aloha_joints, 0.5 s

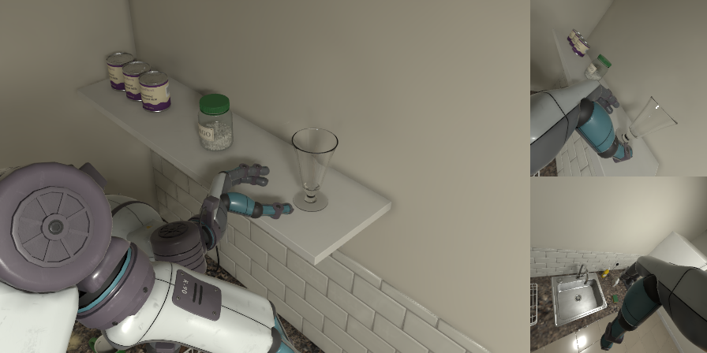R joints 169 6 -78 57 -78 114 -125, 498 100 1812, 0 0 -100, 100 0 0, 119, tips 21 -14 152, 30 130 154, 6 130 155. L joints 37 111 16 119 43 -100 154, 538 642 1619, 88 42 -24, 42 -90 -4, 88, tips 21 -5 153, 30 -117 155, 6 -111 154. Torso joints 506. Camera 541 -184 2274, -2 80 -60, 100 2 1
[0.640, 1.943, 0.271, 2.083, 0.746, -1.744, 2.696, 0.74, 0.021, -0.005, 0.153, 0.030, -0.117, 0.155, 0.006, -0.111, 0.154, 2.946, 0.111, -1.362, 0.987, -1.364, 1.984, -2.180, 1.00, 0.021, -0.014, 0.152, 0.030, 0.130, 0.154, 0.006, 0.130, 0.155, 0.506]

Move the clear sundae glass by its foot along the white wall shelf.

[0.776, 1.925, 0.270, 2.170, 0.799, -1.850, 2.642, 0.72, 0.021, -0.005, 0.153, 0.030, -0.112, 0.155, 0.006, -0.111, 0.154, 2.949, 0.109, -1.362, 0.982, -1.365, 1.985, -2.183, 1.00, 0.021, -0.014, 0.152, 0.030, 0.130, 0.154, 0.006, 0.130, 0.155, 0.505]
